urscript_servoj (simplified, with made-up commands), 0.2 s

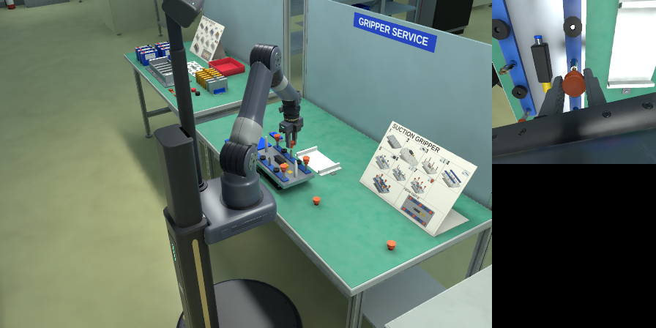R joints -34 44 89 0 48 108, 443 254 150, 0 0 -100, 96 27 0, 29. Torso joints 582. Base. Camera -483 -1179 1140, 37 76 -54, 88 -46 -5
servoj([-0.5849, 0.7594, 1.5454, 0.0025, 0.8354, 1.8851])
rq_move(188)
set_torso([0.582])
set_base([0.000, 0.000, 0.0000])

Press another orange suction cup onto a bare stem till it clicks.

servoj([-0.5874, 0.7815, 1.5477, 0.0025, 0.8105, 1.8874])
rq_move(255)
